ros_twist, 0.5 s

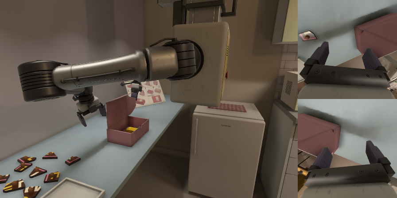R 502 -311 1040, -1 31 -95, 42 -86 -28, 94. L 491 120 1038, 0 -31 -95, -39 -87 29, 94. Base. Camera -111 760 1347, 41 -88 -24, -91 -42 0

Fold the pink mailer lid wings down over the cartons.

right_twist: {linear: {x: 0.020, y: 0.034, z: 0.000}, angular: {x: 0.00, y: 0.06, z: -0.17}}
right_gripper: {position: 0.094}
left_twist: {linear: {x: 0.014, y: -0.028, z: 0.000}, angular: {x: 0.00, y: 0.06, z: 0.22}}
left_gripper: {position: 0.094}
cmd_vel: {linear: {x: 0.000, y: 0.000}, angular: {z: 0.000}}
